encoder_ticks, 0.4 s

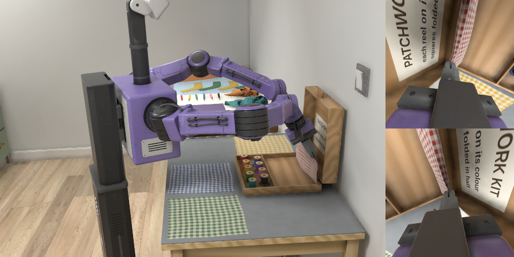R joints 107 57 68 106 -86 -83 6, 586 -282 131, 44 -14 -88, 84 -28 47, 2. L joints 110 -9 56 58 -56 -60 -28, 643 -102 140, 45 -14 -88, -84 28 -47, 2. Torso joints 668. Base. Camera -271 -1486 762, 30 89 -34, 94 -34 -5
3270,2694,2822,3255,1072,1105,2117,2,3305,1945,2680,2703,1413,1365,1729,2,668,0,0,2048

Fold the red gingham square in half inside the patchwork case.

3264,2705,2813,3283,1051,1112,2131,1,3311,1962,2673,2754,1381,1388,1762,0,668,0,0,2048
